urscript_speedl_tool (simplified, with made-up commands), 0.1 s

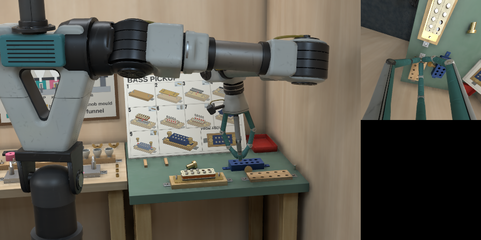R 166 568 1601, 10 99 7, 8 -8 99, 4, tips 0 -8 198, 8 5 199, -7 5 199. Base. Camera 653, -1 27 96, 100 3 0

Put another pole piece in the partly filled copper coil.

speedl(in_tool([0.204, -0.029, -0.009, 0.10, 0.03, 0.54]), a=5)
rq_move(253)
set_thumb([0.000, 0.000, 0.000])
set_index([0.000, 0.000, 0.000])
set_middle([0.000, 0.000, 0.000])
set_base([0.000, 0.000, 0.00])
